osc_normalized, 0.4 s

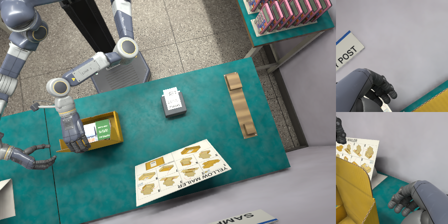R 567 -406 1005, 0 67 -74, 98 14 12, 45, tips 15 17 125, 21 77 125, 4 77 125, -12 78 122, -27 80 110. L 618 -235 1111, 41 -10 -91, -88 21 -42, 36, tips 15 -21 124, 21 -72 125, 4 -72 125, -13 -73 121, -27 -75 109. Base. Camera 813 63 1937, -17 9 -98, 46 89 0

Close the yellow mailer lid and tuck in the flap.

[0.000, 0.000, 0.000, 0.000, 0.000, 0.000, 0.05, 0.000, 0.000, 0.000, 0.000, 0.000, 0.000, 0.000, 0.000, 0.000, 0.000, 0.000, 0.000, 0.000, 0.000, 0.000, -0.002, -0.002, -0.087, 0.000, 0.000, 0.000, 0.46, 0.002, -0.035, -0.002, 0.000, 0.033, 0.000, 0.000, 0.037, -0.003, 0.000, 0.033, 0.000, 0.000, 0.024, 0.000, 0.000, 0.000, 0.000]
